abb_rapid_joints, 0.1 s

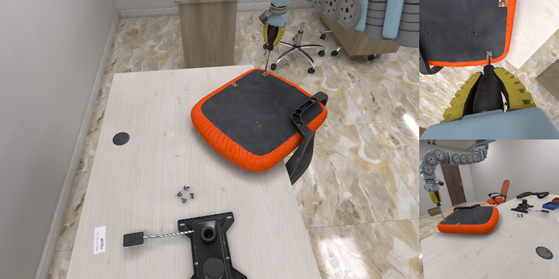R joints -13 24 13 5 8 -30 48, 795 -73 243, 1 0 -100, 86 51 1, 18. Torso joints 427. Base. Camera -20 592 854, 57 -25 -78, -43 -90 -2
MoveAbsJ [-12.6,23.6,12.7,4.6,8.3,-30.2,47.9], vmax, fine, tool0;
g_MoveTo 18.1;
Set_torso [427.3];
Set_base [0.0,0.0,0.0];

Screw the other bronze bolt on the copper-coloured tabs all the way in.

MoveAbsJ [-15.5,26.3,14.3,0.3,5.2,-27.2,72.9], vmax, fine, tool0;
g_MoveTo 3.7;
Set_base [-0.1,0.0,0.0];
